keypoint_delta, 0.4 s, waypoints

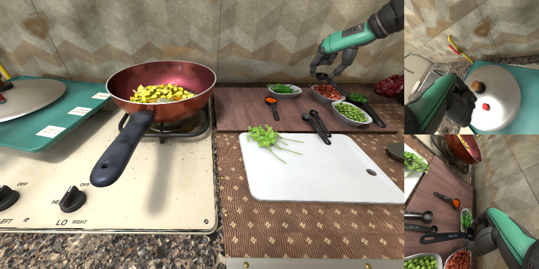R 356 188 494, 15 94 30, -89 0 45, 15, tips 15 26 124, 15 68 125, 7 45 65, -10 42 58, -22 41 53. L -517 108 400, 0 100 -2, 70 -2 -71, 0, tips 21 -44 81, 18 -48 124, 6 -44 74, -10 -40 66, -22 -38 60. Base. Head 0 24. Camera 304, 0 65 76, 100 0 0

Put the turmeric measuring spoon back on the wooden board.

R508564501489500507514500494t501507498i501492499m500500500r500500500l501500501 L501500499499500501499500501t500499500i499500499m500500500r500500500l500500500 B500500500
